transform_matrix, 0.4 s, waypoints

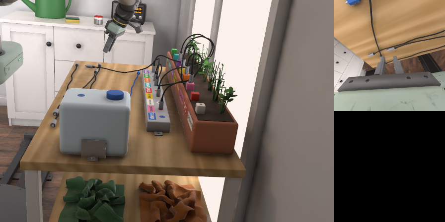R 457 272 111, -37 13 -92, -31 -95 -1, 23. Base. Camera 540 -1276 470, 12 92 -37, 99 -9 10
matrix: 0.879 -0.308 -0.365 0.457 -0.280 -0.951 0.126 0.272 -0.387 -0.009 -0.922 0.111; gripper: 0.023
base: 0.000 0.000 0.000

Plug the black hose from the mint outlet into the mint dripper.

matrix: 0.727 -0.323 -0.605 0.426 -0.249 -0.946 0.206 0.324 -0.639 0.001 -0.769 0.080
